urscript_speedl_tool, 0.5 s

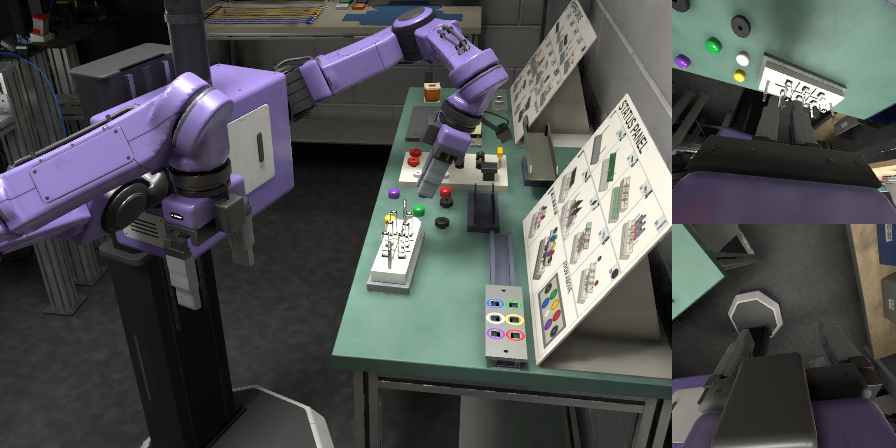R -168 470 717, 0 100 0, -51 0 -86, 94. L 135 542 1087, -38 93 1, -4 0 -100, 19. Camera 672, -2 49 87, 100 4 0

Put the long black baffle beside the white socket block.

speedl(in_tool([0.011, -0.012, 0.000, 0.00, 0.00, -0.03]), a=5) # right
rq_move(0) # right
speedl(in_tool([0.003, -0.015, -0.001, -0.01, 0.00, -0.03]), a=5) # left
rq_move(203) # left
